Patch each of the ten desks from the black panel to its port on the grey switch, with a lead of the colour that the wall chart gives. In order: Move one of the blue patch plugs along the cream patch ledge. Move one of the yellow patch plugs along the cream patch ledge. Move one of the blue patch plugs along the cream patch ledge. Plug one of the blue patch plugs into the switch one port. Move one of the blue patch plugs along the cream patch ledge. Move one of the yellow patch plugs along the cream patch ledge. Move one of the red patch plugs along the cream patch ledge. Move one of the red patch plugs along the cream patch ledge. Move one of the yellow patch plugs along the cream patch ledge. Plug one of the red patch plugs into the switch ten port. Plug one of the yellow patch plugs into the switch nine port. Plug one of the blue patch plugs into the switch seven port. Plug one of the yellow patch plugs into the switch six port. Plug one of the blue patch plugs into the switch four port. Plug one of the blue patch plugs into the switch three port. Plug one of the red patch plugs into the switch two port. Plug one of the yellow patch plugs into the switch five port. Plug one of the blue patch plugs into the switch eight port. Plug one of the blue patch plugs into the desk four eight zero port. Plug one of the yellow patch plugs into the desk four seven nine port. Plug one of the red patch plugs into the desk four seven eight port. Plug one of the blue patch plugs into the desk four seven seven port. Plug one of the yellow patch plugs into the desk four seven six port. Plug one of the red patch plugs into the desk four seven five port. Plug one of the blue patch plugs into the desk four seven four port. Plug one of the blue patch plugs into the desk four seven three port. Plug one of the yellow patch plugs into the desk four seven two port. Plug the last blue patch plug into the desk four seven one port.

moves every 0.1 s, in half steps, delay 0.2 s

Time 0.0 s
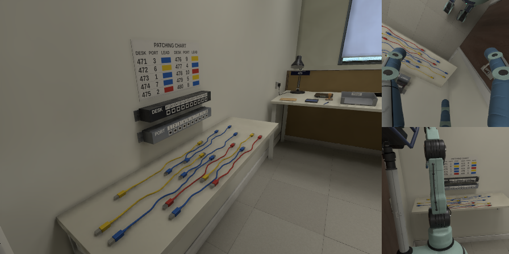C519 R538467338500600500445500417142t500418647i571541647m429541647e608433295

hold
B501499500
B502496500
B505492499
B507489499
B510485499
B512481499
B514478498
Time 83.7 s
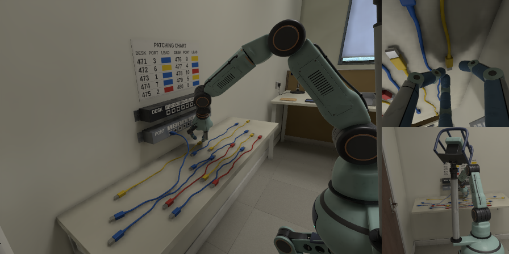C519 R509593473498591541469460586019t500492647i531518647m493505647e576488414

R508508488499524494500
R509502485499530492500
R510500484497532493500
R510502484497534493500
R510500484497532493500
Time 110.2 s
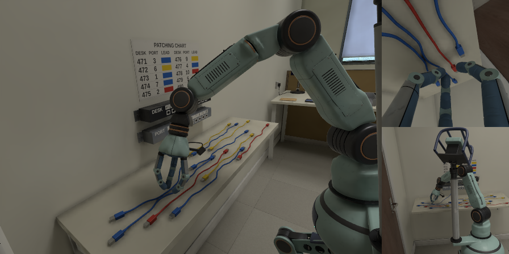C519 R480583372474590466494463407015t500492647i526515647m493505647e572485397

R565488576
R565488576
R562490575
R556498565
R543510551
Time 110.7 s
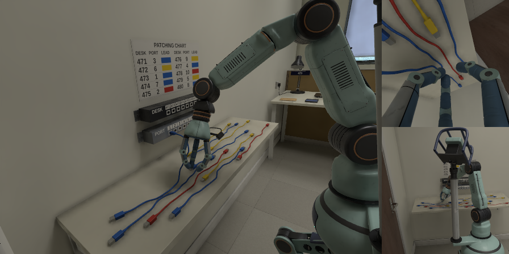C519 R498580393474590466494463407015t500492647i526515647m493505647e587478402

R525522530
R507528510
R500522500
R500508500500500500500
hold
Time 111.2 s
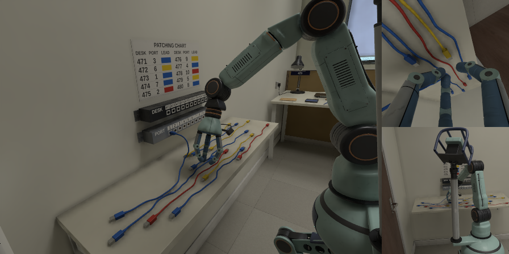C519 R507584404475591466494463407015t500492647i526515647m493505647e591477404

hold
R499510498
R498522495
R497534493501500497500
R496540495
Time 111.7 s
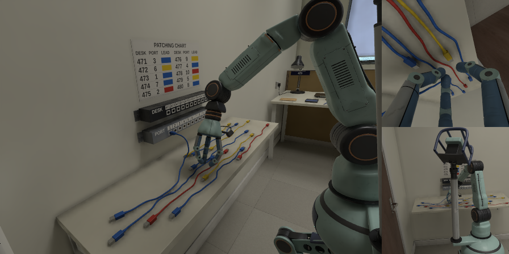C519 R507585404475590466494463407015t500492647i526515647m493505647e590477404

R497538497502500499500
R499530498
R501522497
R500514500
R500506500
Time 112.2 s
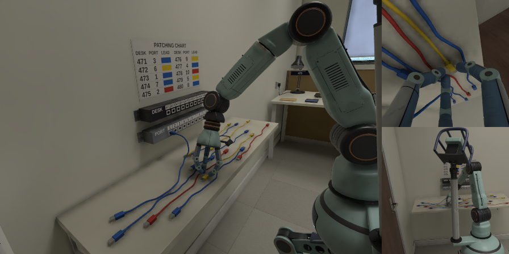C519 R506595403476591467494464407015t500492647i526515647m493505647e584480406

hold
hold
Ri492495502
Rt500501500i484491494
Ri483490492
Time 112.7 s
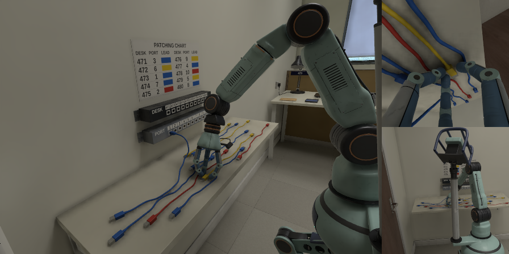C519 R506596403476591467494464407015t500492647i526515647m493505647e584481406

Ri483490491
Ri484489491
Rt500502499i485488491m503500500
Rt500503498m504501500
Rt500505497m505502500
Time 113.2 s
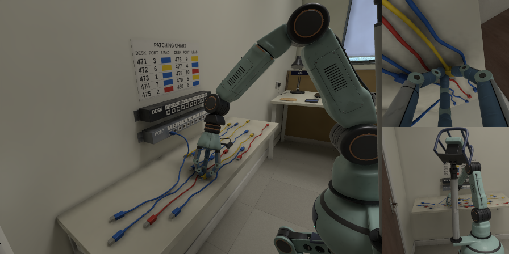C519 R506596403476591467494464407009t500491647i515511644m492503647e584480406

Rt500506496i486488490m506503498
Rt500508496m506503498
hold
hold
R500498500
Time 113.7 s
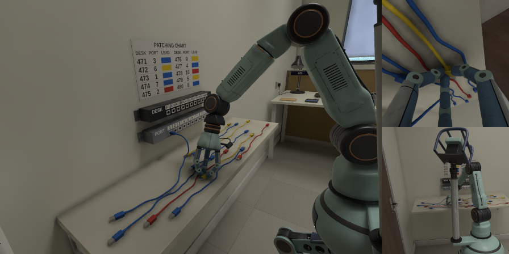C519 R506596403476591467494464407008t500491647i516510644m493503647e584481406

R498492496
R491486489
R484484479
R473484464500498500500
R465486452
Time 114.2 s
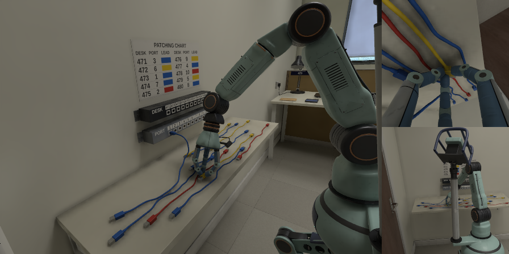C519 R505594400476591467494464407008t500491647i516510644m493503647e584480405

R459492444498498501500
R456498441
R455504439
R455506439
R457508445
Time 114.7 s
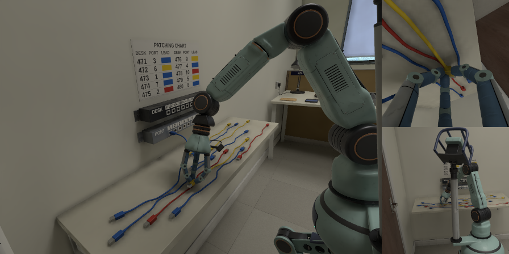C519 R495592387476591466495464407008t500491647i516510644m493503647e580482402

R462510451499498503500
R477512469
R492514488
hold
hold
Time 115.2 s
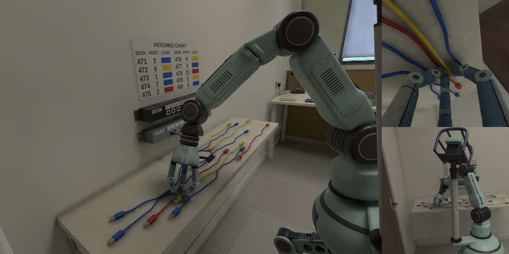C519 R486595375476591466496464407008t500491647i516510644m493503647e571486398

hold
Rt500503499i508505498m501501499
Rt500504499m501502499
Rt500505499i508504498
Rt500502500i510505499
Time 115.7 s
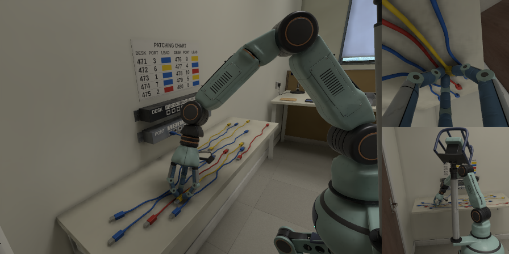C519 R486595375476591466496464407010t500491647i519512643m493504647e571486398

R500502500t500499500i505503502m500498500
Ri501500504m500498500
Rt500499500i498498503
Ri498498502
hold
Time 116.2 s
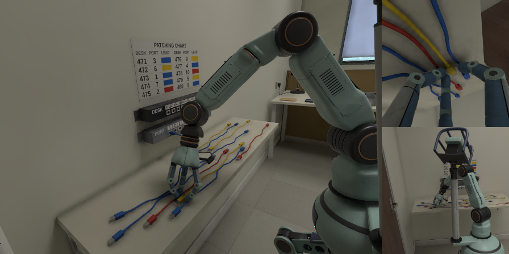C519 R486595375476591465496464407017t500492647i528517645m493505647e571486398

hold
hold
R500486500
R501472502
R507458506
R516452515
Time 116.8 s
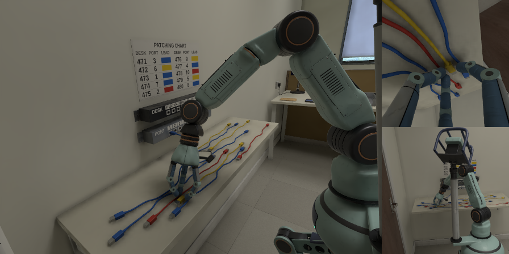C519 R486593375476591465496464407015t500492647i526515646m493505647e572486398

R534462535
R551476554
R562484564
R569486570499498498500
R568488572
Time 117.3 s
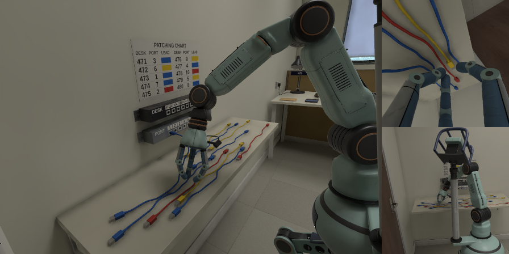C519 R495584384475590465496463407015t500492647i526515646m493505647e582480400

R569490574
R570492572
R569492570502498499500
R570492572
R568492572501498497500
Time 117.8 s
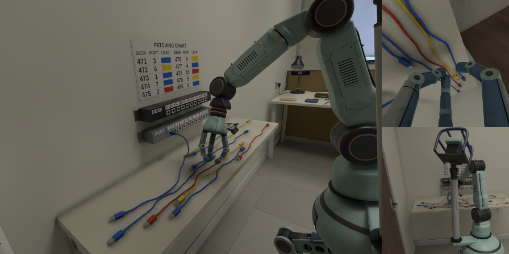C519 R516581406475590465497463407015t500492647i526515646m493505647e598474402

R571492575
R568492572
R568494572
R568496572501498497500
R562502564
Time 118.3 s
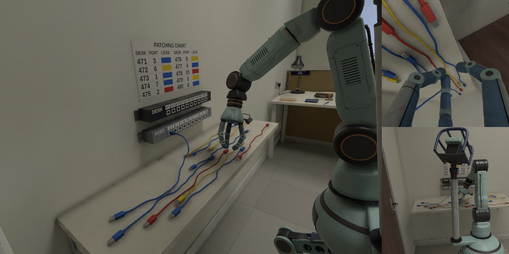C519 R533578424476590465498463407015t500492647i526515646m493505647e603473401

R549514550
R527526530
R509530511
R501520502
hold
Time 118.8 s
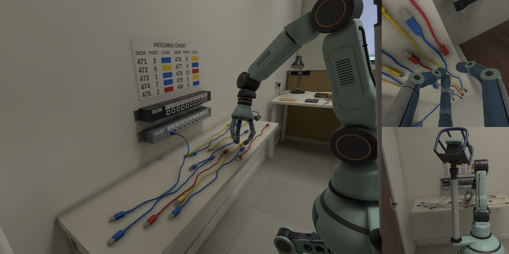C519 R545582437477590464498463407015t500492647i526515646m493505647e603473404

hold
hold
R500512500
R500526500
R500540500501500502500
R502548499503500501500
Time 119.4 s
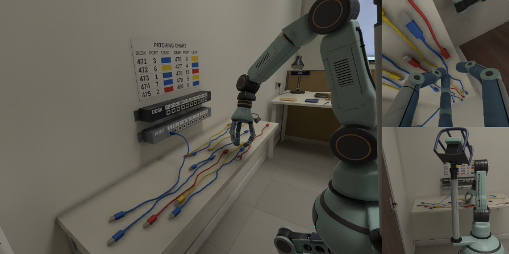C519 R545584437477591465498463407015t500492647i526515646m493505647e602474405

R503540497
R505528496
R506518495
R507512497
R505508498
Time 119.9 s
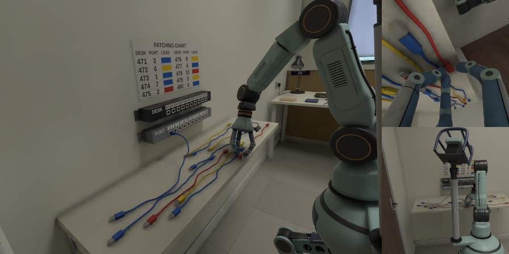C519 R546595436477591465498464407015t500492647i526515646m493505647e598476410

hold
hold
Rt500499500
hold
Rt500498500i491495501
